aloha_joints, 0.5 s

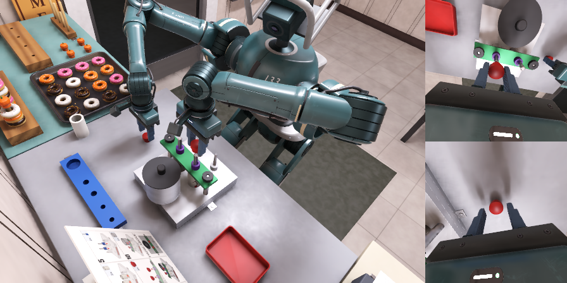R joints 117 40 -121 110 -74 72 -120, 431 -170 41, 1 0 -100, 2 -100 0, 46. L joints 135 24 -113 95 -50 86 -117, 420 85 214, 0 0 -100, 3 -100 0, 30. Torso joints 257. Base. Camera 716 426 771, -46 -45 -76, -76 64 8
[2.355, 0.426, -1.973, 1.666, -0.877, 1.501, -2.045, 0.28, 2.051, 0.691, -2.112, 1.911, -1.292, 1.250, -2.087, 0.42, 0.257, 0.000, 0.000, 0.000]

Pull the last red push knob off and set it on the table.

[2.384, 0.449, -1.985, 1.674, -0.861, 1.516, -2.064, 0.00, 2.077, 0.686, -2.090, 1.905, -1.260, 1.283, -2.090, 0.35, 0.256, 0.000, 0.000, 0.000]
